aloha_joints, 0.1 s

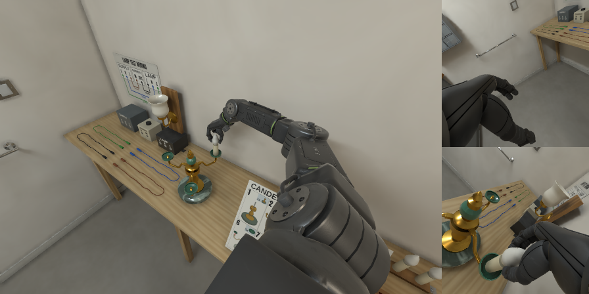R joints 32 69 -32 62 90 -52 -31, 519 -572 1060, -4 -1 -100, 99 14 -4, 24, tips 12 18 104, 20 55 105, 5 54 105, -8 34 55, -18 33 50. L joints 3 96 -32 132 45 -31 71, 403 300 1098, 0 -27 -96, -100 -1 0, 65, tips 13 -1 104, 20 -78 106, 5 -78 105, -8 -34 55, -18 -33 50. Torso joints 916. Base. Head -53 41. Camera 105 -68 1594, 45 -60 -66, -79 -61 0
[0.053, 1.682, -0.552, 2.298, 0.781, -0.538, 1.236, 0.81, 0.013, -0.001, 0.104, 0.020, -0.078, 0.106, 0.005, -0.078, 0.105, -0.008, -0.034, 0.055, -0.018, -0.033, 0.050, 0.567, 1.198, -0.562, 1.077, 1.573, -0.907, -0.535, 0.30, 0.012, 0.018, 0.104, 0.020, 0.055, 0.105, 0.005, 0.054, 0.105, -0.008, 0.034, 0.055, -0.018, 0.033, 0.050, 0.916, 0.000, 0.000, 0.000, -0.919, 0.721]

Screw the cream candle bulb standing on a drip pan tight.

[0.053, 1.681, -0.551, 2.297, 0.782, -0.539, 1.234, 0.81, 0.013, -0.001, 0.105, 0.020, -0.077, 0.105, 0.005, -0.078, 0.105, -0.009, -0.034, 0.055, -0.017, -0.033, 0.050, 0.506, 1.278, -0.633, 1.303, 1.176, -0.792, 0.298, 0.08, 0.014, 0.040, 0.098, 0.018, 0.043, 0.101, 0.005, 0.044, 0.100, -0.008, 0.034, 0.052, -0.017, 0.033, 0.048, 0.916, 0.000, 0.000, 0.000, -0.918, 0.721]
